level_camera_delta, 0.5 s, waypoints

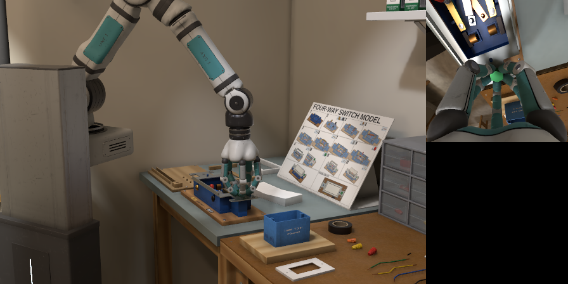R 76 446 1485, 3 100 -1, 64 -2 -77, 21, tips 0 -19 146, 18 -6 146, 12 14 147, -10 15 146, -17 -6 146. Base. Camera 521, 0 20 98, 100 1 0

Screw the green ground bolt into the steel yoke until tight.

R499500500499615500485t500510495i487505493m485484487r512487490l515505492 B500500500
